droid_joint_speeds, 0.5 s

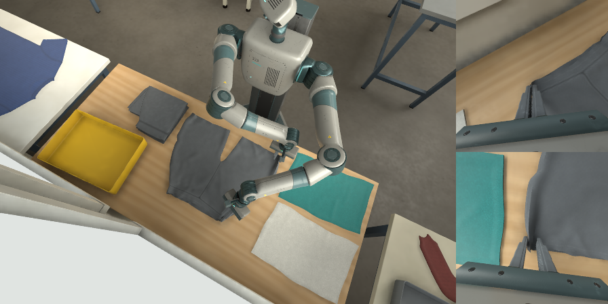R joints 99 -20 -106 89 100 -72 107, 403 255 814, 0 0 -100, -1 -100 0, 24. L joints 96 30 -112 81 79 -43 35, 822 146 829, 49 -23 -84, -43 -90 0, 4. Torso joints 606. Base. Camera 937 221 1986, -34 -17 -92, -48 88 1

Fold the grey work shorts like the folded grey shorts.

[0.00, 0.00, 0.01, 0.00, 0.00, 0.00, -0.02, 0.93, 0.00, 0.00, 0.00, 0.00, 0.00, 0.00, 0.00, 0.98, 0.000, 0.000, 0.000, 0.000]
